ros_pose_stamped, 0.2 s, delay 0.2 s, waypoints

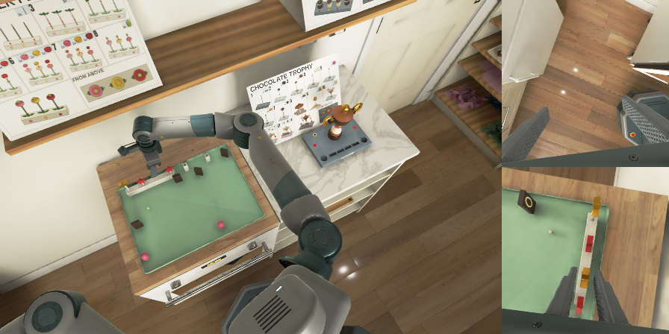R 750 -240 975, 10 18 -98, 86 -52 0, 30. L 560 554 1071, 0 0 -100, 0 -100 0, 128. Base. Camera 119 8 2063, 25 -38 -89, -85 -52 -2
right_pose: {position: {x: 0.7504, y: -0.2403, z: 0.9746}, orientation: {x: -0.866, y: -0.489, z: -0.090, w: 0.053}}
right_gripper: {position: 0.0299}
left_pose: {position: {x: 0.5597, y: 0.5545, z: 1.0710}, orientation: {x: -1.000, y: 0.000, z: 0.001, w: 0.000}}
left_gripper: {position: 0.1280}
base: {forward: 0.0000, left: 0.0000, turn_left: 0.000}

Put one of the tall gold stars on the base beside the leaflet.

right_pose: {position: {x: 0.7501, y: -0.2393, z: 0.9744}, orientation: {x: -0.866, y: -0.489, z: -0.090, w: 0.052}}
right_gripper: {position: 0.0220}
left_pose: {position: {x: 0.5597, y: 0.5543, z: 1.0713}, orientation: {x: -1.000, y: 0.000, z: 0.000, w: 0.000}}
base: {forward: 0.0003, left: 0.0002, turn_left: 0.001}
